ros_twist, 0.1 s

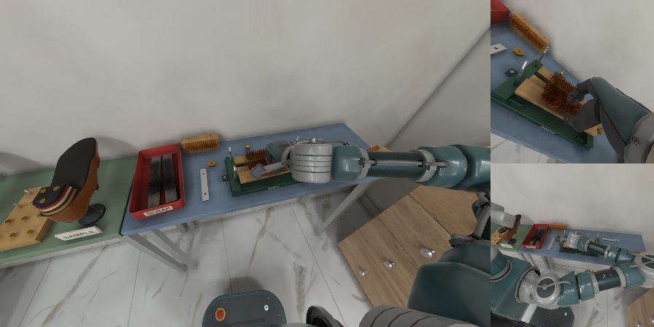R 469 -140 893, 21 -4 -98, 97 14 20, 23, tips 15 28 124, 24 66 125, 6 66 125, -10 42 56, -22 41 51. Base. Camera 131 -12 1299, 66 -7 -75, -11 -99 0

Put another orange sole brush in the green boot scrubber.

twist: {linear: {x: 0.003, y: 0.001, z: -0.010}, angular: {x: 0.00, y: -0.04, z: -0.04}}
gripper: {position: 0.008}
thumb: {thumb_x: 0.000, thumb_y: 0.000, thumb_z: 0.000}
index: {index_x: 0.000, index_y: 0.000, index_z: 0.000}
middle: {middle_x: 0.000, middle_y: 0.000, middle_z: 0.000}
ring: {ring_x: 0.000, ring_y: 0.000, ring_z: 0.000}
little: {little_x: 0.000, little_y: 0.000, little_z: 0.000}
cmd_vel: {linear: {x: 0.000, y: 0.000}, angular: {z: 0.00}}
